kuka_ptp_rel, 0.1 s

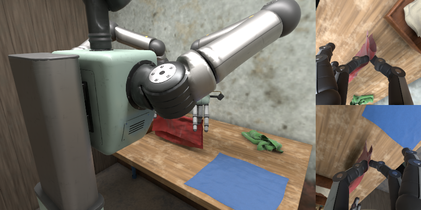R joints 123 30 -115 123 -68 21 -35, 429 -121 169, -2 1 -100, -81 -58 1, 0, tips 0 -9 143, 23 78 145, 0 8 144, -23 90 140. L joints 121 25 -112 120 -70 21 38, 433 96 170, -2 1 -100, 81 58 0, 0, tips 0 12 143, 23 -78 145, 0 -5 143, -23 -78 145. Torso joints 726. Base. Camera -295 -513 520, 72 62 -32, 65 -76 -2

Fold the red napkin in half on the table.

R: PTP_REL {A1 0.00, A2 -0.09, A3 -0.11, A4 -0.14, A5 0.05, A6 0.05, A7 -1.40}
L: PTP_REL {A1 -0.14, A2 0.07, A3 0.14, A4 0.01, A5 -0.09, A6 -0.04, A7 1.28}
